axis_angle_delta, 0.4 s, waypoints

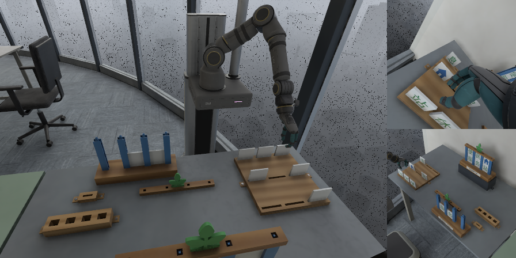R 464 224 115, 0 -3 -100, 100 2 0, 31, tips 13 18 105, 17 61 105, 4 61 106. Base. Camera 1049 -266 625, -81 14 -57, 16 99 2

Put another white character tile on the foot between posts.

position: -2.6 2.0 -1.8; rotation: 0.87 -0.49 0.02 0.3; gripper: 3.1; thumb: 0.0 -0.1 0.0; index: 0.0 0.0 0.0; middle: 0.0 0.0 0.0
base: 0.0 0.0 0.0
